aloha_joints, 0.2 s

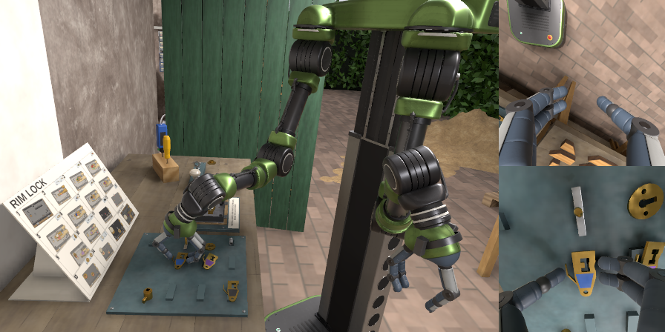R joints -26 23 74 -35 -74 -121, 624 -29 6, 2 -1 -100, -86 50 -3, 42, tips 0 -30 129, 12 29 130, -12 29 130. L joints 36 1 137 -35 -110 -143, 325 469 182, 0 0 -100, -5 100 0, 43, tips 0 31 145, 12 -29 146, -12 -30 146. Torso joints 669. Base. Camera 859 735 616, -47 -80 -37, -87 48 6
[0.624, 0.020, 2.389, -0.608, -1.916, -2.499, 0.34, 0.000, 0.031, 0.145, 0.012, -0.029, 0.146, -0.012, -0.030, 0.146, -0.449, 0.409, 1.289, -0.609, -1.291, -2.117, 0.33, 0.000, -0.030, 0.129, 0.012, 0.029, 0.130, -0.012, 0.029, 0.130, 0.669, 0.000, 0.000, 0.000]

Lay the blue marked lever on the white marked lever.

[0.624, 0.020, 2.389, -0.608, -1.916, -2.499, 0.34, 0.000, 0.031, 0.145, 0.012, -0.029, 0.146, -0.012, -0.029, 0.146, -0.449, 0.409, 1.290, -0.609, -1.291, -2.117, 0.26, 0.000, -0.025, 0.129, 0.012, 0.024, 0.130, -0.012, 0.024, 0.130, 0.669, 0.000, 0.000, 0.000]
